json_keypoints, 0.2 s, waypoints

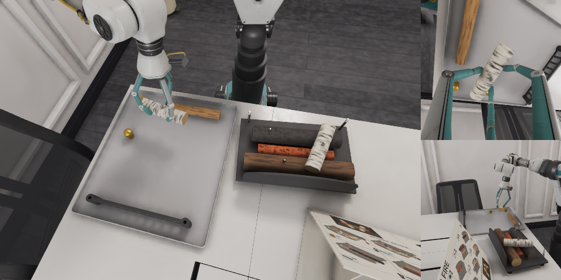R 409 -284 121, 20 -7 -98, 92 -32 21, 55, tips 0 -27 201, 31 20 199, -32 19 200. Base. Camera 792 -65 694, -45 -10 -89, -9 99 -7
{"arm": {"points": [384.7, -275.3, 238.1, 374.0, -272.4, 113.0, 443.1, -296.2, 128.8], "thumb": [0.0, -27.0, 201.1], "index": [31.3, 19.7, 199.3], "middle": [-32.1, 19.1, 199.9]}, "base": [0.0, 0.0, 0.000]}

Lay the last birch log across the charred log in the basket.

{"arm": {"points": [401.5, -202.7, 248.7, 397.7, -201.3, 125.1, 448.1, -230.9, 137.6], "thumb": [0.0, -1.9, 194.1], "index": [24.7, 1.0, 196.1], "middle": [-26.0, 0.8, 197.0]}, "base": [0.1, -0.1, 0.000]}
